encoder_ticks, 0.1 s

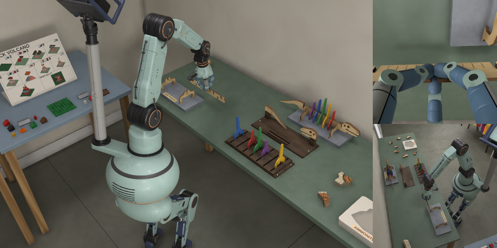R joints 11 9 115 0 39 -43, 413 -89 98, 10 -6 -99, 83 55 5, 2, tips 0 -8 146, 7 2 146, -11 6 147. Torso joints 198. Base. Camera -1156 -811 1282, 68 37 -64, 44 -90 -5
2169,2153,3359,2042,2494,1557,2,0,-8,146,7,2,146,-11,6,147,198,0,0,2048

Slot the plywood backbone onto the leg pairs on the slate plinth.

2083,2143,3360,2012,2502,1663,0,-1,-1,142,-4,-2,140,2,-1,140,198,0,0,2048
